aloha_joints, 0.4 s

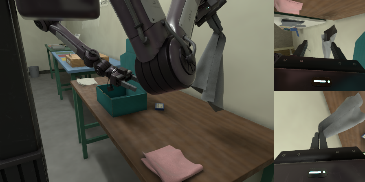R joints 18 18 -28 123 -5 -89 -32, 555 -108 438, 74 0 -67, -63 36 -69, 3. L joints -14 59 -43 105 -2 24 21, 360 119 195, 50 -82 -28, 87 49 8, 70. Torso joints 945. Base. Camera -32 -578 446, 46 83 -33, 88 -48 0
[-0.241, 1.032, -0.746, 1.828, -0.037, 0.424, 0.371, 0.64, 0.311, 0.307, -0.481, 2.149, -0.083, -1.548, -0.558, 0.03, 0.945, 0.000, 0.000, 0.000]

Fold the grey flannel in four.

[-0.256, 0.986, -0.748, 1.844, -0.004, 0.365, 0.367, 0.61, 0.318, 0.308, -0.488, 2.137, 0.006, -1.544, -0.418, 0.05, 0.945, 0.000, 0.000, 0.000]
